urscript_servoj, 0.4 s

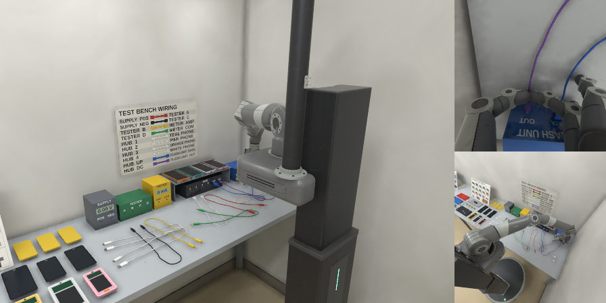R joints 19 93 -55 44 -91 -74 46, 644 -446 27, 5 1 -100, -7 100 0, 0, tips 0 -13 158, 30 95 177, 0 7 160, -30 95 176. Torso joints 878. Base. Camera -559 854 721, 71 -64 -30, -67 -74 1
servoj([0.3353, 1.6232, -0.9603, 0.7759, -1.5850, -1.2903, 0.8074])
rq_move(255)
set_thumb([0.000, -0.013, 0.158])
set_index([0.030, 0.095, 0.177])
set_middle([0.000, 0.007, 0.160])
set_ring([-0.030, 0.095, 0.176])
set_torso([0.878])
set_base([0.000, 0.000, 0.0000])

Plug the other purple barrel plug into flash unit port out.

servoj([0.3372, 1.6214, -0.9616, 0.7567, -1.5892, -1.3008, 0.8282])
set_thumb([0.000, -0.006, 0.154])
set_index([0.030, 0.094, 0.177])
set_middle([0.000, -0.004, 0.153])
set_base([0.000, 0.000, -0.0003])
